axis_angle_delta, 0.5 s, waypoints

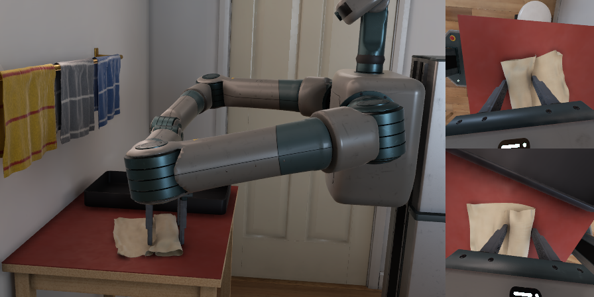R 559 -73 19, 0 0 -100, -97 -24 0, 68. L 528 53 19, 0 0 -100, 97 24 0, 68. Base. Camera 272 1220 539, 10 -97 -23, -99 -11 3

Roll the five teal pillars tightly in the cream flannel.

right position: 0.1 0.1 3.1; rotation: 0.08 1.00 0.01 0.1; gripper: 7.1
left position: 0.2 0.1 3.1; gripper: 7.1
